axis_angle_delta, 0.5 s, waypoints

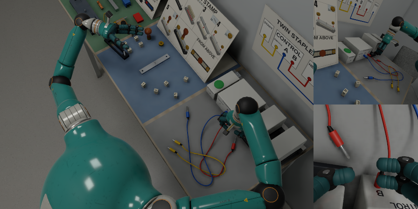R 535 -136 70, -1 12 -99, -13 98 12, 25, tips 0 -22 129, 12 20 130, -12 20 131. L 463 375 252, 45 -89 -7, -81 -44 39, 126, tips 0 75 145, 12 -74 147, -12 -74 147. Base. Camera 16 -400 1310, 26 40 -88, 76 -65 -7

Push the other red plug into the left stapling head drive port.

right position: -1.9 -4.4 -1.6; rotation: -0.37 -0.08 0.93 17.9; gripper: 2.4; thumb: 0.0 0.0 0.0; index: 0.0 0.1 0.0; middle: 0.0 0.0 0.0
base: 0.0 0.0 0.0
